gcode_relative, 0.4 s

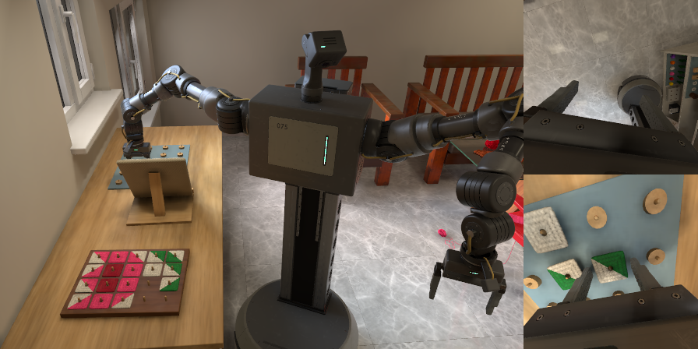R -57 -783 32, 0 0 -100, 43 -90 0, 68. L 446 481 230, 0 0 -100, 0 -100 0, 110. Base. Camera 1224 287 947, -80 -31 -51, -36 93 1

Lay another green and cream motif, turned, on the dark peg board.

T1 G91 G1 X-0.2 Y0.0 Z-0.7 A0.0 B0.0 C0.1 S40.2
